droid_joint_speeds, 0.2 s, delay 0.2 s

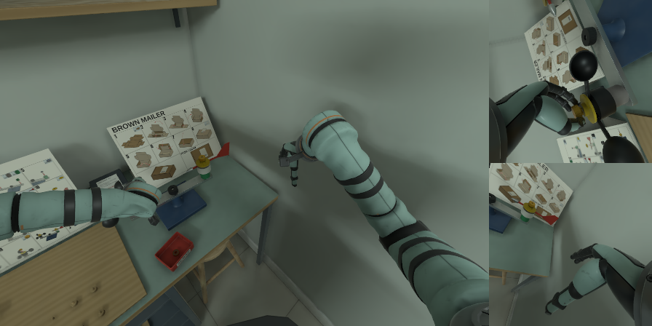R joints 37 37 -13 126 89 -143 97, 453 -216 302, -1 0 -100, 100 -2 -1, 81, tips 13 -10 103, 18 89 104, 3 90 105. L joints 75 49 -95 99 50 -103 84, 555 267 185, 22 78 -58, -96 27 0, 25, tips 16 -21 104, 22 -59 105, 4 -58 106. Torso joints 329. Base. Camera 101 -17 684, 71 -15 -68, -20 -98 1

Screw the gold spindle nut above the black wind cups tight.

[0.00, 0.00, 0.00, 0.00, 0.00, 0.00, 0.00, 0.00, 0.000, 0.000, 0.000, 0.000, 0.000, 0.000, 0.000, 0.000, 0.000, 0.15, 0.22, 0.28, 0.49, 0.49, -0.25, 0.09, 0.49, -0.006, -0.003, 0.001, -0.001, 0.008, -0.001, 0.001, 0.014, 0.001, 0.000, 0.000, 0.000, 0.00]
